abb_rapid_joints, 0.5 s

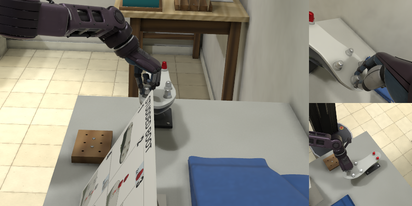R joints 93 41 -106 97 -126 58 -110, 585 -142 968, 0 0 -100, 100 0 0, 2, tips 9 28 105, 19 48 106, 5 38 58, -8 34 53, -18 33 48. Torso joints 696. Base. Camera 583 -1344 1499, 2 90 -43, 100 0 4
MoveAbsJ [92.7,41.3,-106.0,97.2,-125.7,58.3,-109.8], vmax, fine, tool0;
g_MoveTo 2.5;
Set_thumb [8.6,28.1,105.5];
Set_index [19.0,48.5,106.0];
Set_middle [5.1,37.9,58.5];
Set_ring [-8.0,33.5,53.2];
Set_little [-17.9,33.3,48.2];
Set_torso [696.3];
Set_base [0.0,0.0,0.0];

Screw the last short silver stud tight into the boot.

MoveAbsJ [92.7,41.3,-106.0,97.3,-125.7,58.4,-109.7], vmax, fine, tool0;
g_MoveTo 0.0;
Set_thumb [13.7,26.2,104.9];
Set_index [13.2,50.5,105.9];
Set_middle [5.1,37.9,57.6];
Set_little [-17.7,33.3,48.3];
Set_base [0.0,0.1,0.0];
